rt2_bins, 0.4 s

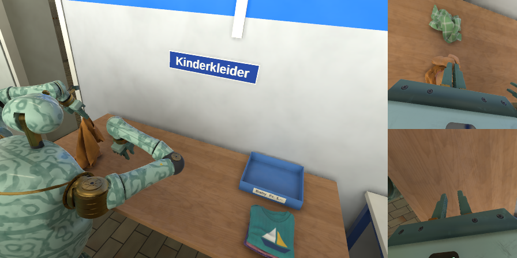R 448 -83 984, 32 3 -95, 95 -4 32, 26. L 499 244 1082, 50 -13 -86, -6 -99 12, 4. Base. Camera -220 -704 1665, 79 34 -51, 43 -90 6

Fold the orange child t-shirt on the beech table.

0 128 128 128 128 128 128 195 129 113 165 120 107 124 250 128 128 128
